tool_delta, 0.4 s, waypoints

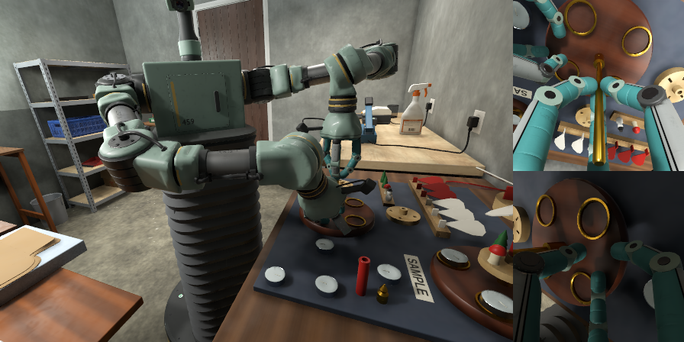R 166 299 461, 47 77 44, -55 64 -53, 31, tips 0 -23 146, 20 12 147, -21 12 147. L 189 215 532, 0 100 0, -50 0 86, 5, tips 0 11 147, 8 -5 147, -9 -6 147. Base. Camera 352, -2 35 94, 100 6 0

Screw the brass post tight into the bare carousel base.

R500504505500500500507t500500500i502505501m497508502 L500500500500500500512t500506500i506496500m494496500 B500500500
